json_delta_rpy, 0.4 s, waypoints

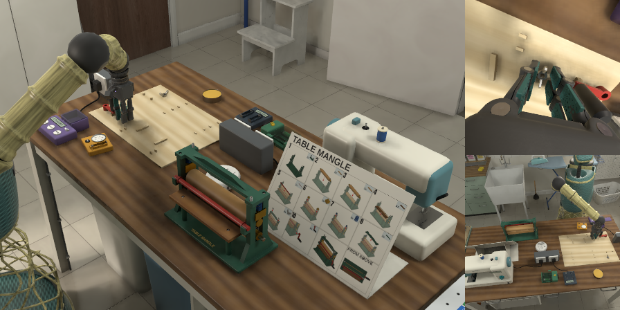R 612 277 35, 0 0 -100, -43 90 0, 24. Base. Camera 371 -1718 1204, 26 78 -57, 94 -33 -1

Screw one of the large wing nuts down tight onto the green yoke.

{"arm": {"position": {"x": -0.3, "y": 0.1, "z": 0.0}, "grip": 0.00}}
